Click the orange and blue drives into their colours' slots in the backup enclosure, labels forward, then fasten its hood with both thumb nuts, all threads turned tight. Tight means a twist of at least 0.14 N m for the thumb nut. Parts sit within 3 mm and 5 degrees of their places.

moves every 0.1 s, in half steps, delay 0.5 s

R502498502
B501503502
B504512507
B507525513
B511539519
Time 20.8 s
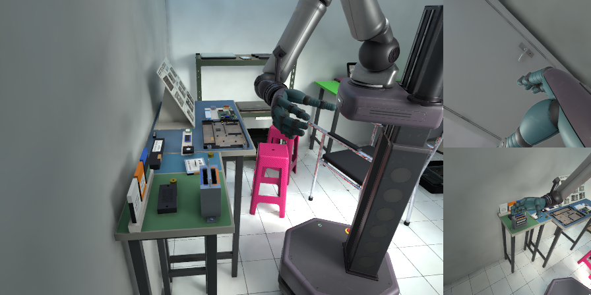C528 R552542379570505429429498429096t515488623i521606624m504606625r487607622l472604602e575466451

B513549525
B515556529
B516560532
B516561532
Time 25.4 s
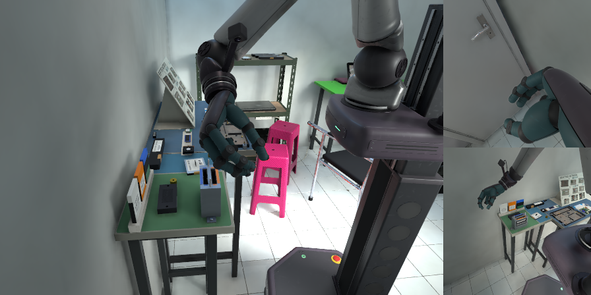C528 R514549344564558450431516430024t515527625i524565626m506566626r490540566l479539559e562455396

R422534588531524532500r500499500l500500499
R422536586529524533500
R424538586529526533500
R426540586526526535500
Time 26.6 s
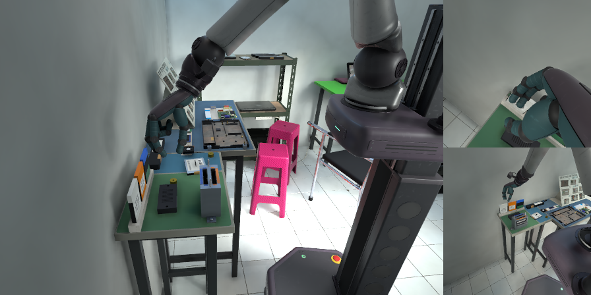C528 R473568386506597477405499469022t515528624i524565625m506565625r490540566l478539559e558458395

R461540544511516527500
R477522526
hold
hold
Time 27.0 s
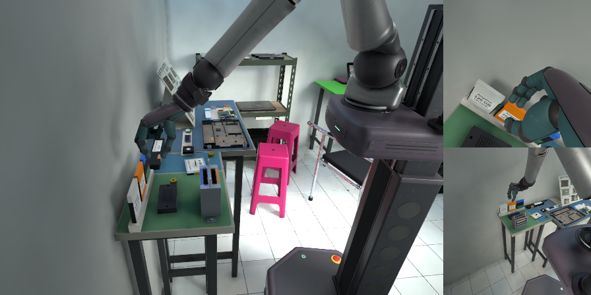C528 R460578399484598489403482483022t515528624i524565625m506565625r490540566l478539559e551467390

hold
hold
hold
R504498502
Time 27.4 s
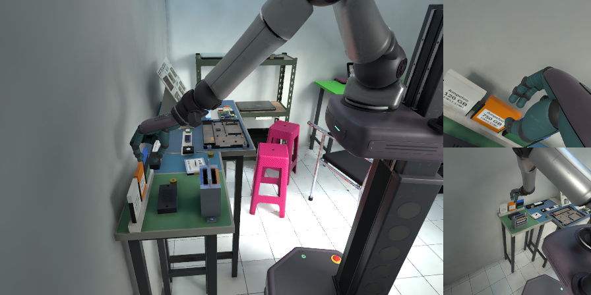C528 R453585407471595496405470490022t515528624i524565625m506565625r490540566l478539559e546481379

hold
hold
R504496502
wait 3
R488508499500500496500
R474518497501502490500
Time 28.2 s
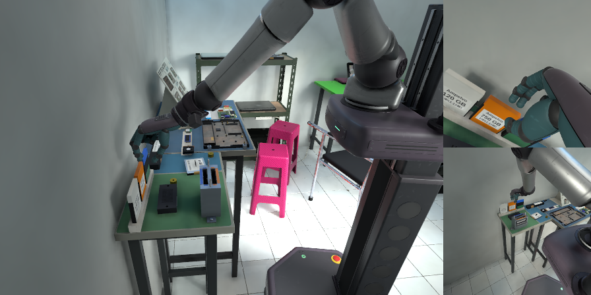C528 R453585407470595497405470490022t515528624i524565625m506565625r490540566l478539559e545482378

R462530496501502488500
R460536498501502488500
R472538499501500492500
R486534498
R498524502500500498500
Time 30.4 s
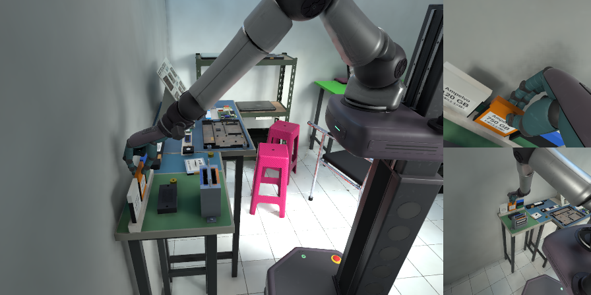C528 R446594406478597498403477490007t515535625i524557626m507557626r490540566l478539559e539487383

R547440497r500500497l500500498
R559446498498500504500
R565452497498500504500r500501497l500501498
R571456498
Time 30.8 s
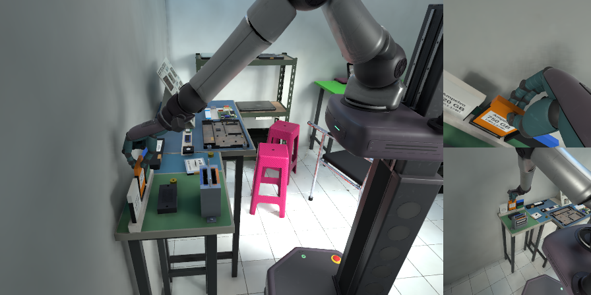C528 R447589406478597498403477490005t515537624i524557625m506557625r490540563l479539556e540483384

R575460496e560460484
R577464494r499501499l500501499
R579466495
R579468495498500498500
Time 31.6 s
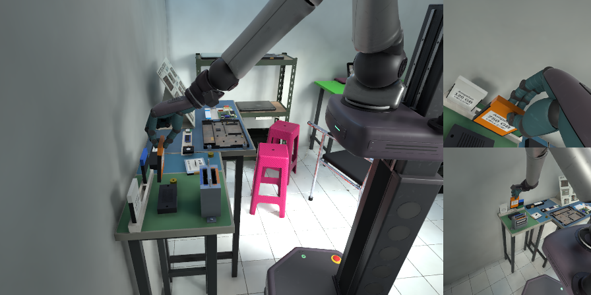C528 R466572404473596497404473491005t515537624i524557625m506557625r490541557l478541552e557467381

R579482495501500490500e566458525
R577486494503500490500e562462525
R573490496503500488500e558468524
R559502496e537480512
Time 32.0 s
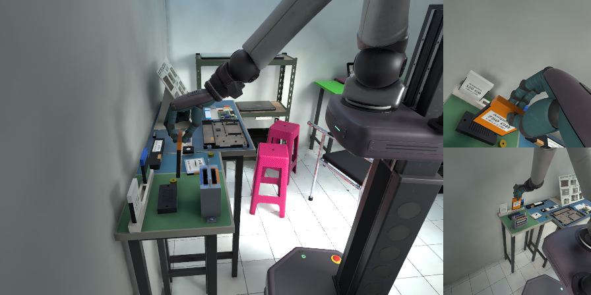C528 R478567403475597496404475491005t515537624i524557625m506557625r490542556l478542551e567460383

R542514499501500492500e517498496
R524516501e503506488
R512512501e499506492
Re498502498
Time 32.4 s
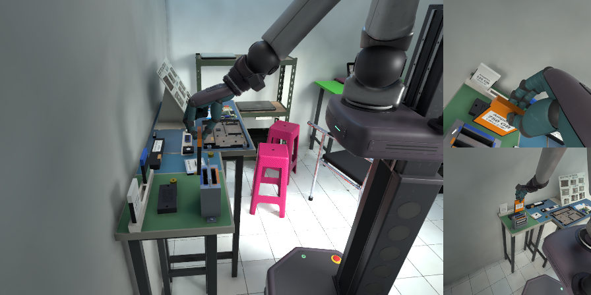C528 R491565402480598498402480491005t515537624i524557625m506557625r490542556l478542551e578453386

hold
hold
hold
R504500502
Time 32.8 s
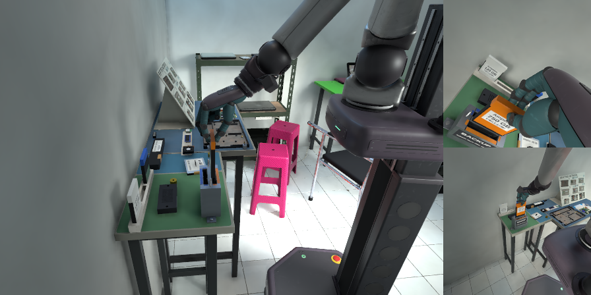C528 R498567401484599498402484491005t515537624i524557625m506557625r490542556l478542551e583451387

R504504502
R504508504
R504510504
R504510504498500498500
R504510504
R504510504
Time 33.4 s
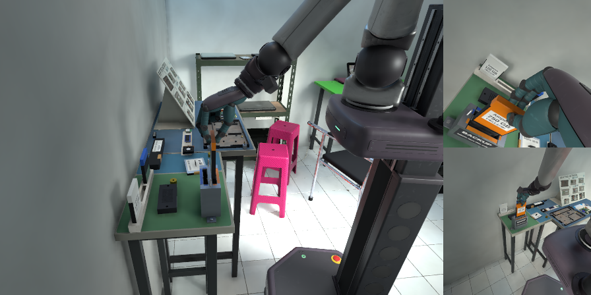C528 R498567402485599498402484491005t515537624i524557625m506557625r490542556l478542551e582451386

R504510502
R502512502
R502512502
R502512502
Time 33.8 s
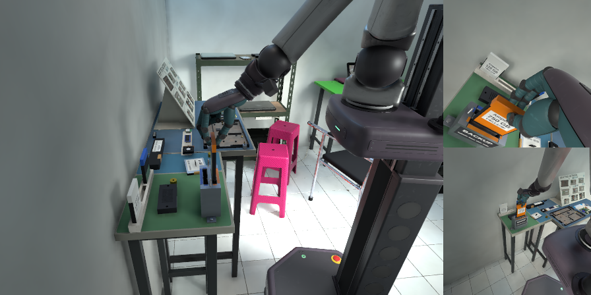C528 R498569402485599498402485491005t515537624i524557625m506557625r490542556l478542551e581452385

R502510502
R504508502i497489496m500492497r500501500
hold
hold
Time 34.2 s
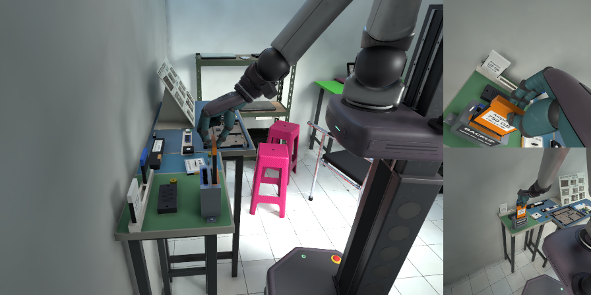C528 R498571402486599498401486491005t515537624i524557625m506557625r490542556l478542551e579454384

hold
R502516500
R502534500
R502556500
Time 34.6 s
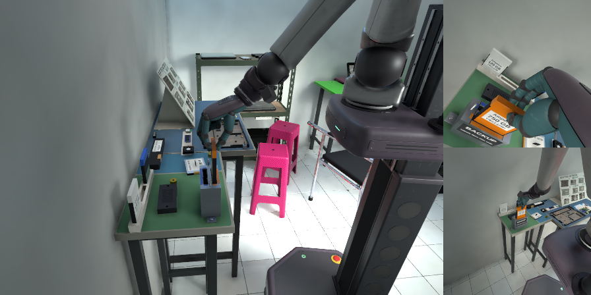C528 R498573402486599498401486491005t515537624i524556625m506557625r490542556l478542551e577456382

R502566502
R502570502
R502566502
R502556502
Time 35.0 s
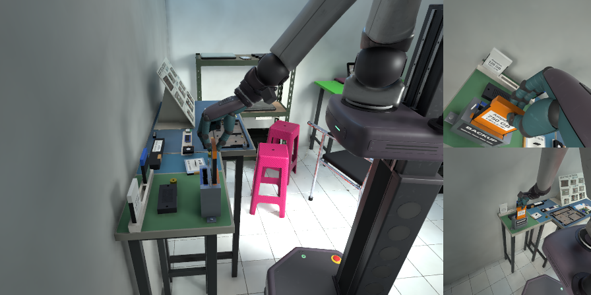C528 R498574402486599498402485491005t515537624i523556625m507557625r490543556l478542551e577456381

R502542502
R504526502
hold
hold
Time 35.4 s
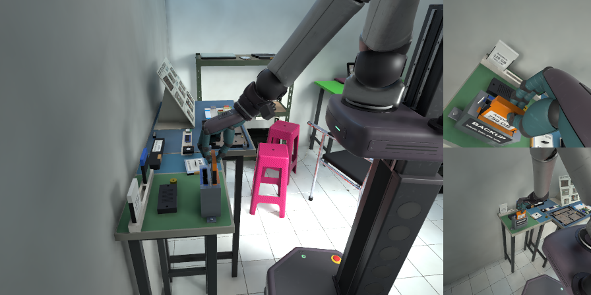C528 R498584402486599498401486491005t515537624i523556625m507557625r490543556l478542551e569466373

R502498502
hold
hold
Rt501511496i499495498m499496498
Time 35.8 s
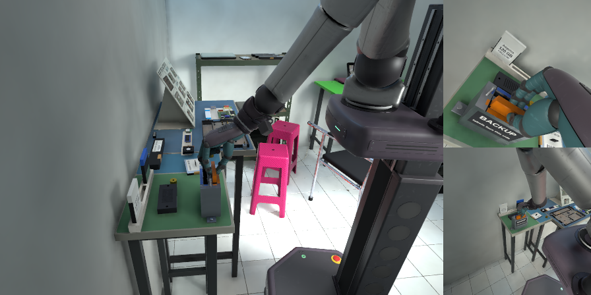C528 R498592402486599498401486491005t515537624i523556625m507557625r490543556l478542551e564474368

R502496500t500501500i500500501m500499500
Rt500498500i500502500m500502500
R502494500t500496500i500504500m500504500
R502488502
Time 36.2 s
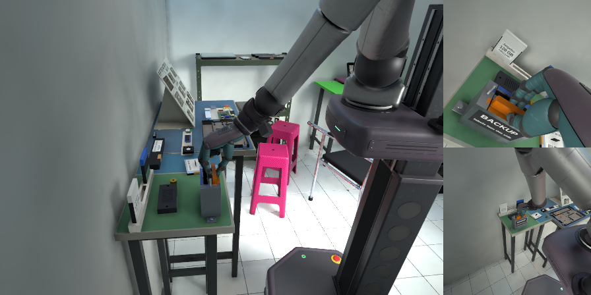C528 R498592402486599498402485491005t515537624i523556625m507557625r490543556l478542551e564475368

R502482502m500503500e512486503
R502476502r500498503l501498503
R500474502t500499500i501501500r500497504l501497504
R492478501r500498506l500499504
R484486500l500499502
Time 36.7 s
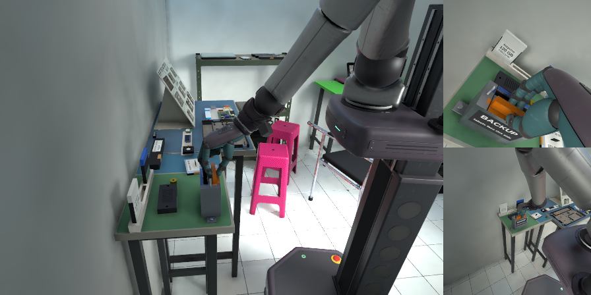C528 R498592402486599498402485491010t515534624i523559625m507559625r490543556l478542551e564474368

R480496500r500500502l500500502
R480504498r500500502
R486510498r500500502l500500502
R494514501r500500502
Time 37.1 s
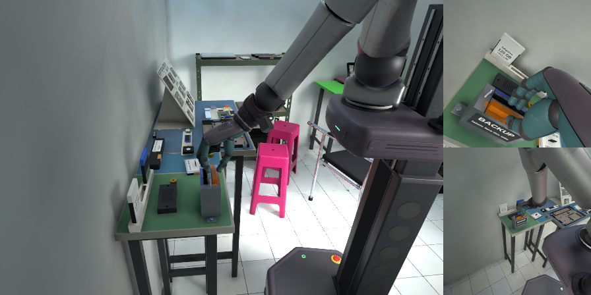C528 R498589402486599498402485491014t515532624i523561625m507562625r490541559l479540553e566472369

R498516502r500500502l500500502
R500518502r500500502
R500522502l501500501
R500526502l501500501
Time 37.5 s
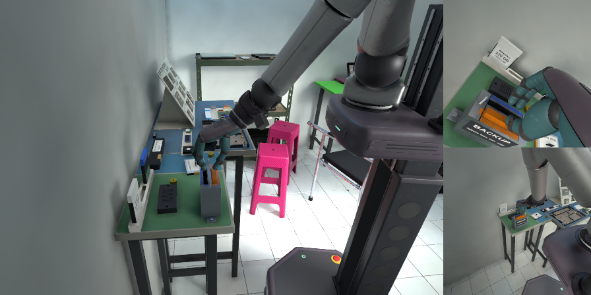C528 R495588402486599498401486491015t515531624i524562625m507562625r490540563l478540556e565470371

Rt500499501
R498526500l500499501
Rt500497502
hold
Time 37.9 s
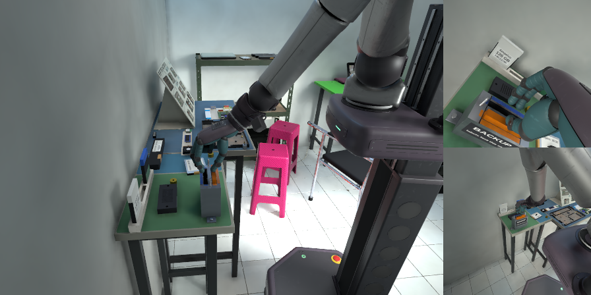C528 R494589402486599498402485491015t515532624i524562625m507562625r490540565l478540558e564472371

Rt500496502
Rt500495502
R496514502t500491502i500503500m500503500
R496494502t500490502e509502493
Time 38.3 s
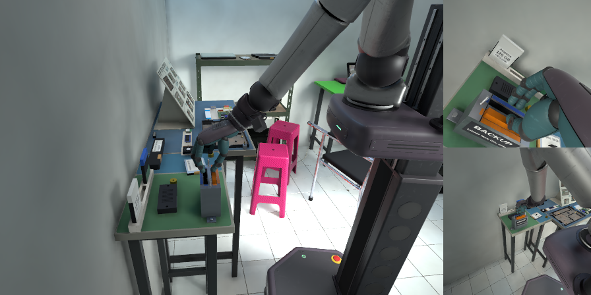C528 R495589402486599497401486491013t515534623i524562625m507562625r490540566l479539559e563472371

R485482506499500506500t500489502i500503500m500503500
R472476515499500510500
R459476526498500514500
R448482535498500516500t500503499
R440490536498500516500t500505499
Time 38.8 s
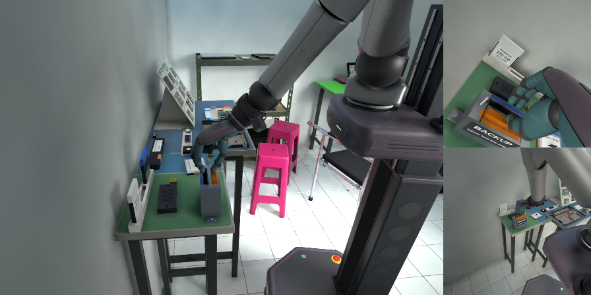C528 R495589402486599497401486491013t515533624i524562625m507562625r490540566l478539560e563472371

R436496537498500516500
R434498537500500514500e453538505
R433498539501500512500e455538507
R431500539501500510500
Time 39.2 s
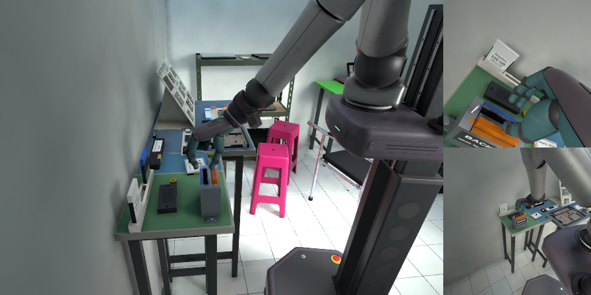C528 R490587403483598497402483491027t515523626i524565625m507565625r490540566l478539560e563471372

R429500539501500506500
R427500540
R427500540502500498500
R427502540503500494500e457512544
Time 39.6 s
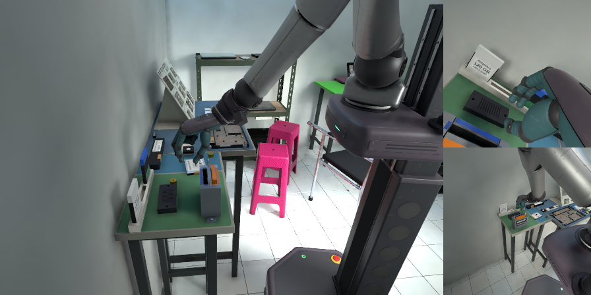C528 R479585409475597496404474491023t515527625i524565625m507565625r490540566l478539560e555476373

R429502539503500490500
R430504537501500488500
R432506535502500484500
R434508535500500482500
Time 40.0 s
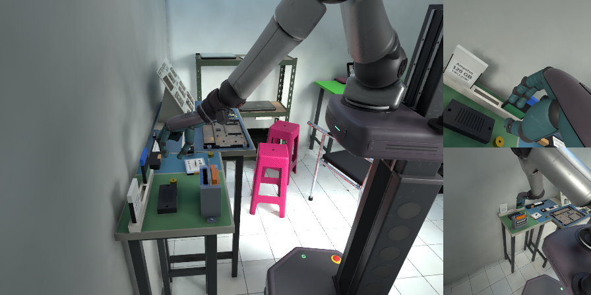C528 R468586415471596497405471490023t515527625i524565625m507565625r490540566l478539560e548481377

R438512533500500482500e458508568
R453520527500500484500
R472532517
R489532509
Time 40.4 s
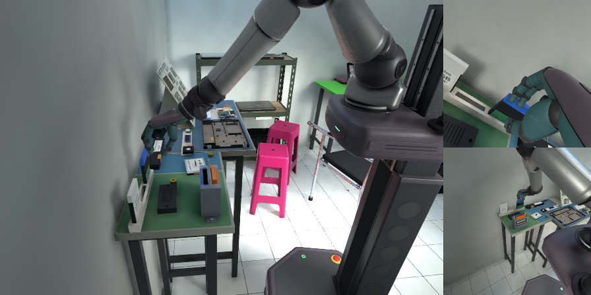C528 R456587421476597498404476490023t515527625i524565625m507565625r490540566l478539560e541482385

R498522504
hold
hold
hold
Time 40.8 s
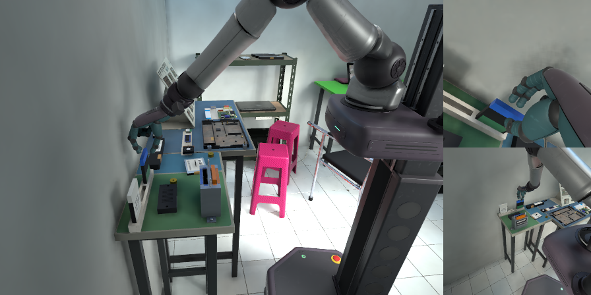C528 R446589426486599498402486490023t515528625i524565625m507565625r490540566l478539560e534483396

R502500500t500506500i500495500m500495500
R502502500
Rt500506500i500494500m500495500
Rt500506500i500494500m500495500
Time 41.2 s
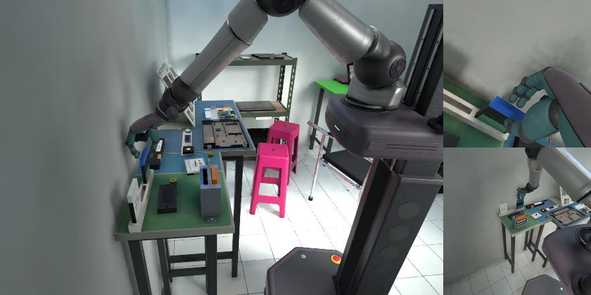C528 R444593427488599499401488490023t515528625i524565625m507565625r490540566l478539560e531486398

Rt500505500i500494500m500495500
Rt500506500i500494500m500495500
Rt500505498i499497499m500498499
R502496502t501513495i498494497m499495497r500500498l501501498
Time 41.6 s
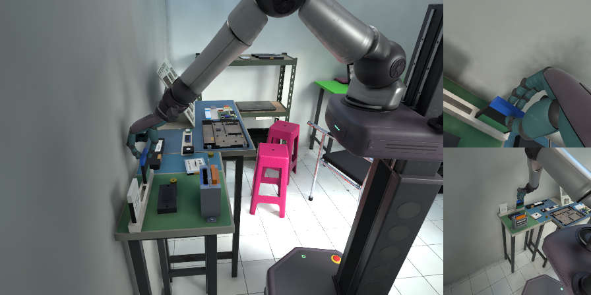C528 R444594427488599498401488490014t515532625i524561626m507561625r490540566l478539560e531486398

R504478502502498500500t502521491i498491495m499492495r500500497
R504456502502492500500t503523491i498489496m499490495l501500497
R506442499502476500500i498489496r500500497l500500497
R510442497504460498500r500500497
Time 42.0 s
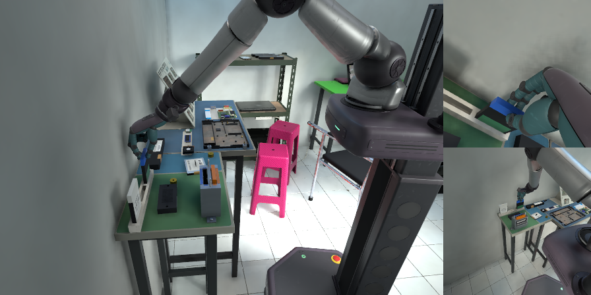C528 R444594427488599498401488490007t515535625i524557626m507557626r490540566l478539560e531486398

R515450496506448497500r500500497l501500498
R521458492506442497500r500500497l501501498
R527462491506436497500
R532464487506432497500r500501497l500500498
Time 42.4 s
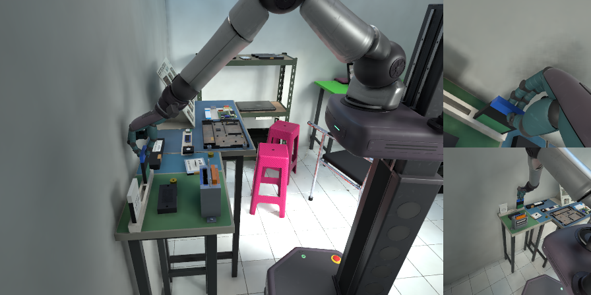C528 R444590427488599499402488487005t515537624i524557626m506557625r490540563l479539557e532484398

R534466486507430495500l500500498
R536468484505430494500
R536472484505434494500
R538474486504434496500r499501499l500501499
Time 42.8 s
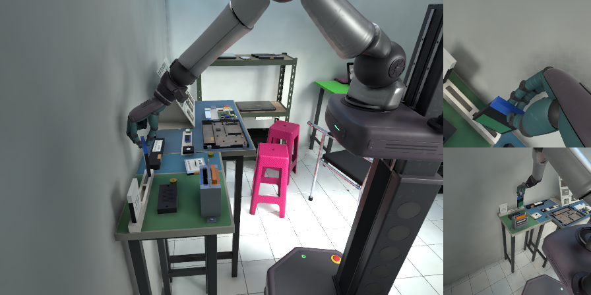C528 R446582425490599499409490460005t515537624i524556626m506557625r490540560l479540554e534479402

R540476482504432496500
R542476482504428496500
R542478481503428494500r500501499l500501499
R540480482503430494500
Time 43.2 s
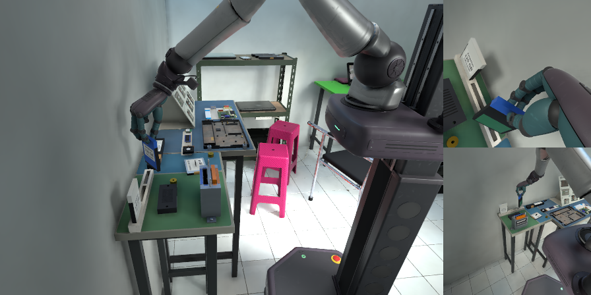C528 R451578423492600500427494432005t515537624i524556626m506557625r491541558l479540552e534478406

R540480480503432494500
R542480482503430494500
R542480481503430494500
R542482481501430494500
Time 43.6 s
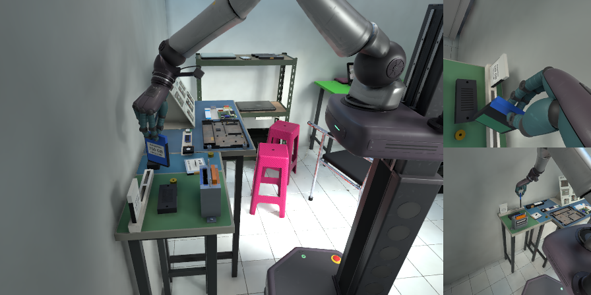C528 R458573420494600500463498407005t515537624i524556626m506557625r490542557l479541551e533478409

R542484481500430496500
R542484481500432496500
R545484479498430496500
R545484479499428494500
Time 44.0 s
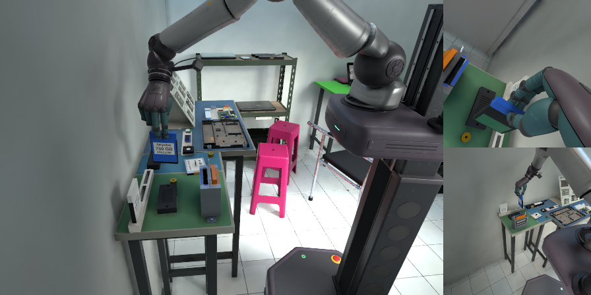C528 R464571416497600500502500400005t515537624i524556626m506557625r490542556l478542551e532479410

R544486481499428494500
R542486481501432494500
R543486479498432496500
R545488479498430496500
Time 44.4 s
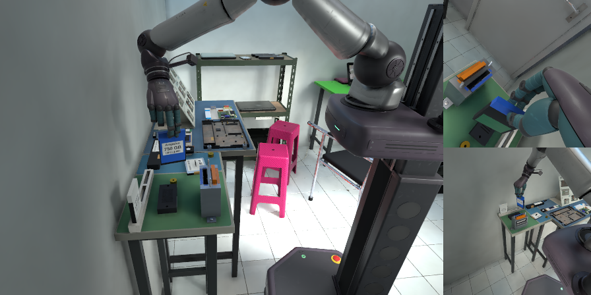C528 R471568413499600500540500408005t515537624i524556626m506557625r490542556l478542551e531481408

R545488479496430496500
R544490481499432494500
R542490481499434494500
R540492482499436494500
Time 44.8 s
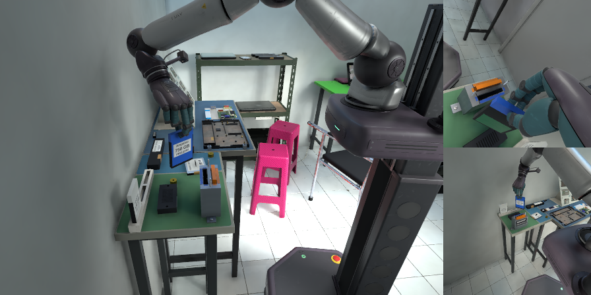C528 R477566409502600500572498431005t515537624i524556626m506557625r490542556l478542551e532482405

R538492482496438496500
R538496484496442496500
R532508487496454496500
R523518490498466498500
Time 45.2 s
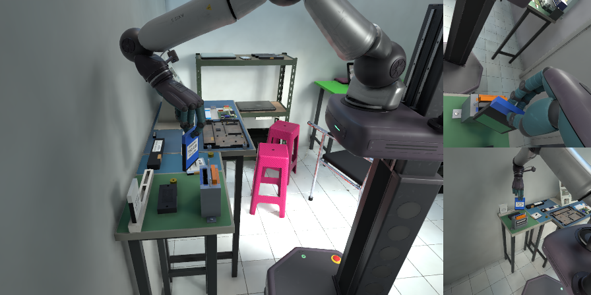C528 R484565406505600500593495464005t515537624i524556626m506557625r490542556l478542551e534481399

R513518495498480498500
hold
hold
hold
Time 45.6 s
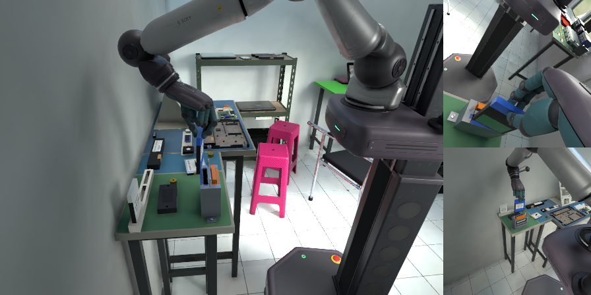C528 R491564403507600501600493498005t515537624i524556626m506557625r490542556l478542551e538479393

Ri497488495r500501500
hold
R502500502
R502504502500502500500
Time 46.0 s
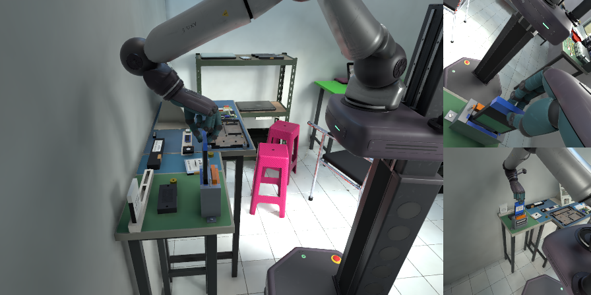C528 R492567402509600501599491510005t515537624i524556626m506557625r490542556l478542551e540479390

R502508502502502498500
R502510502
R500510502500502498500
R500510502500502498500
R502510504
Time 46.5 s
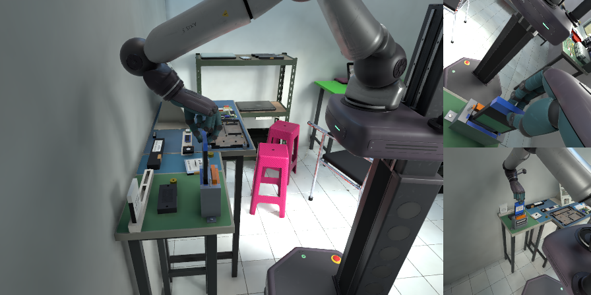C528 R492567401509600501599491510005t515537624i524556625m506557625r490543556l478542551e539479390

R502512502500502500500
R502512502
R502512502
R504510502
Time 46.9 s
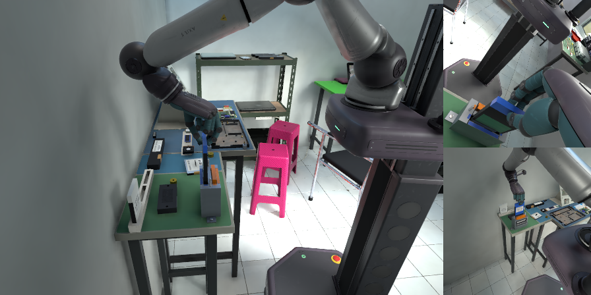C528 R492568402510600502599490509005t515537624i524556625m506557625r490543556l478542551e539481389

R504510502
R504510500
R502508500
hold
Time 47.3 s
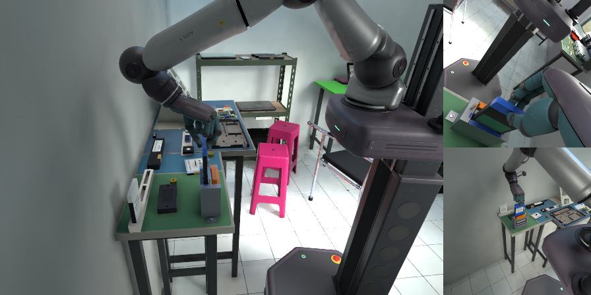C528 R492571402510599501599490508005t515537624i524556625m506557625r490543556l478542551e538482389

hold
hold
R502514502
R502532502
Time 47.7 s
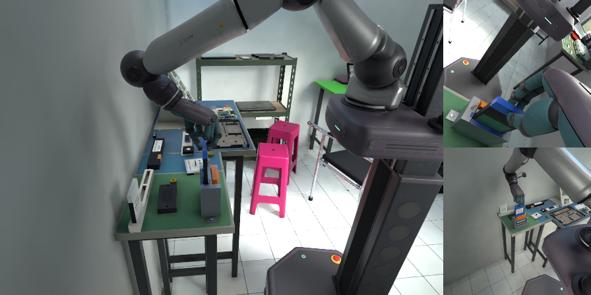C528 R492572402510599501599490508005t515537624i524556625m506557625r490543556l478542551e537483389

R502552502
R502562502
R502566502
R504564502
R504552500
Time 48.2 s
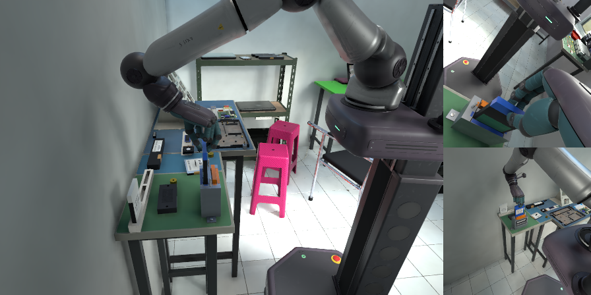C528 R492573402510599501599490508005t515537624i524556625m506557625r490543556l478542551e537484389

R502540500
R502522500
hold
R502502500
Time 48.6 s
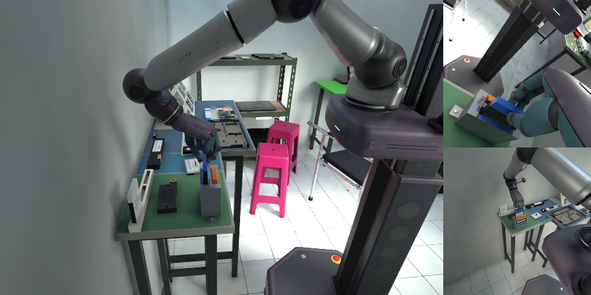C528 R492583402510599502599490508004t515537624i524556625m506557625r490543556l478542551e534489389

hold
hold
Rt501511497i499494498m500495498
R502498500t500499500i500499500m500499500
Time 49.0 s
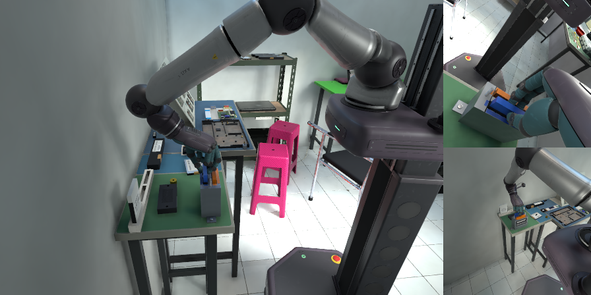C528 R492590402510599502599490508004t515537624i524556625m506557625r490543556l478542551e532494388

Rt500498500i500502500m500502500
R502496502t500496500i500504500m500504500
R502490502t500496500i500504500m500505500
R504482502i500503500m500503500
R512478503i500502500r500499502l500499501
R520482502r500499504l501498505
R526490503r500497505l500498504
